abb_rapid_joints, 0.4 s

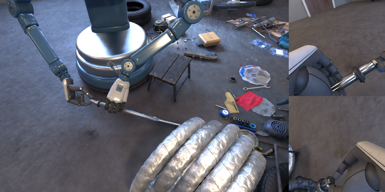R joints -19 36 -31 94 32 -7 100, 461 -175 161, 34 89 -30, 65 -45 -61, 4, tips 21 49 175, 22 86 178, 10 63 94, -14 60 84, -31 57 76. L joints 31 29 -91 90 -11 -32 95, 507 -56 137, -5 -37 -93, -94 32 -7, 23, tips 21 -44 177, 29 -89 178, 6 -88 178, -18 -88 173, -40 -87 155. Torso joints 23. Camera 1190 78 1002, -64 8 -77, 15 99 -3
T_ROB_R: MoveAbsJ [-19.0,35.8,-30.6,94.2,32.1,-6.9,100.4], vmax, fine, tool0;
T_ROB_R: g_MoveTo 3.8;
T_ROB_R: Set_thumb [21.3,49.4,175.5];
T_ROB_R: Set_index [22.3,86.0,177.5];
T_ROB_R: Set_middle [9.6,63.0,93.9];
T_ROB_R: Set_ring [-14.1,59.5,83.8];
T_ROB_R: Set_little [-30.8,57.5,76.0];
T_ROB_L: MoveAbsJ [31.2,29.5,-90.8,90.5,-11.1,-32.1,94.7], vmax, fine, tool0;
T_ROB_L: g_MoveTo 23.1;
T_ROB_L: Set_thumb [21.3,-44.3,176.6];
T_ROB_L: Set_index [29.1,-88.9,178.0];
T_ROB_L: Set_middle [6.0,-88.4,177.8];
T_ROB_L: Set_ring [-17.9,-88.0,172.6];
T_ROB_L: Set_little [-39.5,-86.6,155.2];
Set_torso [22.7];

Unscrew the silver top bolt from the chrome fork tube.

T_ROB_R: MoveAbsJ [-16.6,29.6,-31.0,76.7,13.5,31.3,84.3], vmax, fine, tool0;
T_ROB_R: g_MoveTo 6.5;
T_ROB_R: Set_thumb [21.0,45.1,176.8];
T_ROB_R: Set_index [21.9,88.4,178.1];
T_ROB_R: Set_middle [9.0,59.5,102.3];
T_ROB_R: Set_ring [-13.9,54.7,90.7];
T_ROB_R: Set_little [-29.3,54.1,82.0];
T_ROB_L: MoveAbsJ [31.1,29.4,-90.9,90.5,-10.9,-32.3,94.8], vmax, fine, tool0;
T_ROB_L: g_MoveTo 8.0;
T_ROB_L: Set_thumb [24.8,-71.2,167.7];
T_ROB_L: Set_index [28.8,-77.0,174.4];
T_ROB_L: Set_middle [6.7,-79.0,174.3];
T_ROB_L: Set_ring [-17.5,-84.8,171.5];
T_ROB_L: Set_little [-39.5,-86.5,155.2];
